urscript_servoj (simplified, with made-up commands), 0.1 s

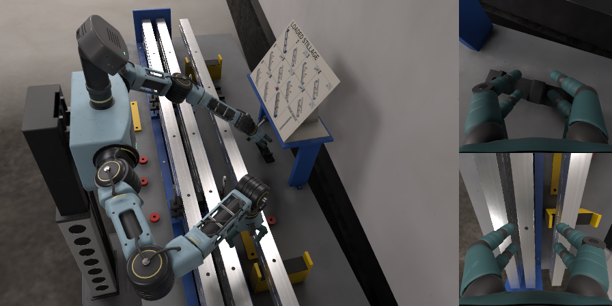R joints 110 85 -103 119 94 -94 33, 394 -362 305, 1 0 -100, 100 1 1, 62, tips 19 -39 131, 19 39 131, -19 39 131, -19 -38 131. L joints 62 16 -91 39 35 -41 163, 698 243 45, 61 22 -77, 34 -94 0, 42, tips 19 29 131, 19 -29 131, -19 -29 131, -19 29 131. Torso joints 738. Base. Camera 141 -867 1265, 23 64 -74, 96 -25 8
right: servoj([1.9124, 1.4757, -1.7966, 2.0683, 1.6488, -1.6486, 0.5825])
right: rq_move(113)
right: set_thumb([0.019, -0.039, 0.131])
right: set_index([0.019, 0.039, 0.131])
right: set_middle([-0.019, 0.039, 0.131])
right: set_ring([-0.019, -0.038, 0.131])
left: servoj([1.0739, 0.2824, -1.5899, 0.6739, 0.6162, -0.7193, 2.8470])
left: rq_move(160)
left: set_thumb([0.019, 0.029, 0.131])
left: set_index([0.019, -0.029, 0.131])
left: set_middle([-0.019, -0.029, 0.131])
left: set_ring([-0.019, 0.029, 0.131])
set_torso([0.738])
set_base([0.000, 0.000, 0.0000])

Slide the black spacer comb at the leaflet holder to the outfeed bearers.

right: set_thumb([0.019, -0.040, 0.131])
right: set_ring([-0.019, -0.039, 0.131])
left: servoj([1.0571, 0.2503, -1.5969, 0.6146, 0.5729, -0.6746, 2.8818])
left: rq_move(158)
set_base([0.000, 0.000, 0.0001])
